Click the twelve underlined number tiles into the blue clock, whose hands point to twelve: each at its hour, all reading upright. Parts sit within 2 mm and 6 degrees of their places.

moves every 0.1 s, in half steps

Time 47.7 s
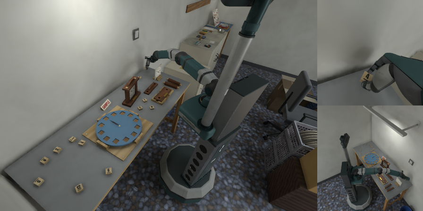C543 R478697601468595496486500599014t515526624i516566626m507544566e546619504

R506458433500496500500
R509482398498494499500i501490497m500500497
R511494372497492501500
R510498362499492502500
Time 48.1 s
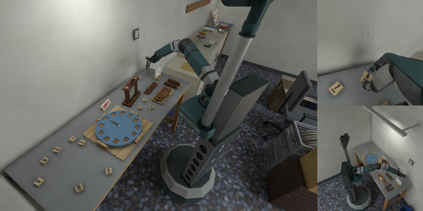C543 R480691581467594495482499598014t515526624i516566625m507544563e547594495

R506500361497490501500
R505502362497488501500
R502502363497488501500
R501502362497486501500
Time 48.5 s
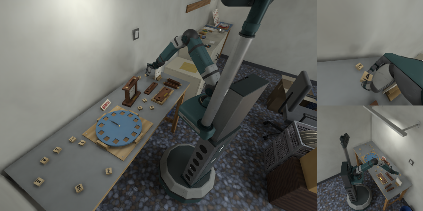C543 R482691551466594492474499597014t515525624i516565625m507544563e548577483

R498502363497484501500
R496502367497484501500
R494502366497482501500
R492502366497482501500
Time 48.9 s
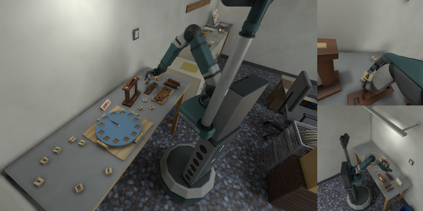C543 R482691522467594488463499593014t515525624i516565625m507544563e547569471

R492500366497480501500
R489500367497478501500
R488502369497476501500
R486502368497476501500
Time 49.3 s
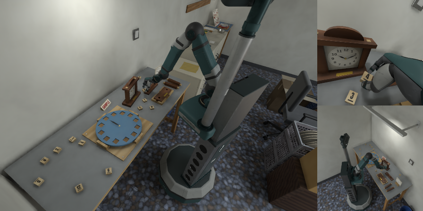C543 R481691494469593482448500586014t515525624i516565625m507544563e546564460

R485502370496474503500
R484500369496474503500
R481502370497472501500
R480502372497472501500
